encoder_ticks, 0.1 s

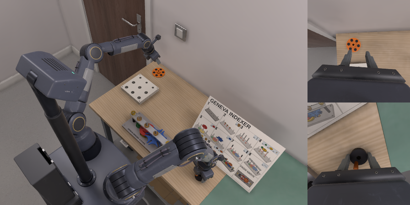R joints 12 36 -14 110 -22 29 14, 406 -348 14, 0 0 -100, -33 -94 0, 53. L joints 14 51 18 55 -36 50 -1, 717 298 172, 44 -3 -90, -12 -99 -3, 42. Torso joints 518. Base. Camera -132 -559 1292, 43 44 -79, 72 -69 0
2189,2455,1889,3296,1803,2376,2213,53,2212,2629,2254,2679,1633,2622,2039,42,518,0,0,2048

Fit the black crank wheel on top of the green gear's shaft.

2189,2455,1889,3296,1803,2377,2213,43,2215,2709,2235,2567,1637,2594,2070,42,518,0,0,2048
